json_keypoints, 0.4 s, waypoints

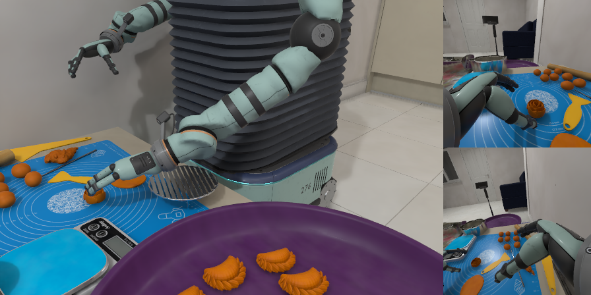R 386 -211 216, 34 73 -59, 92 -38 5, 81, tips 13 -10 103, 18 89 104, 3 90 105. L 505 52 57, 25 -70 -67, -97 -20 -15, 71, tips 13 3 104, 18 -81 106, 3 -81 105. Camera 778 647 424, -64 -65 -42, -72 69 3
{"right": {"points": [345.9, -299.1, 286.8, 339.9, -191.8, 213.4, 432.6, -230.5, 218.2], "thumb": [12.6, -10.3, 103.3], "index": [17.8, 89.0, 104.3], "middle": [3.4, 89.6, 105.3]}, "left": {"points": [475.9, 136.0, 138.3, 461.2, 43.4, 50.6, 549.7, 61.4, 64.3], "thumb": [12.8, 2.5, 104.3], "index": [17.7, -81.4, 105.6], "middle": [3.5, -81.4, 105.2]}}

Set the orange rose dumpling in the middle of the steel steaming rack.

{"right": {"points": [345.7, -299.0, 286.6, 339.6, -191.7, 213.2, 432.4, -230.4, 217.9]}, "left": {"points": [487.3, 102.0, 108.4, 480.1, 10.7, 21.7, 554.8, 26.5, 33.2], "thumb": [12.9, -5.0, 104.4], "index": [17.7, -74.3, 105.6], "middle": [3.5, -73.8, 105.2]}}
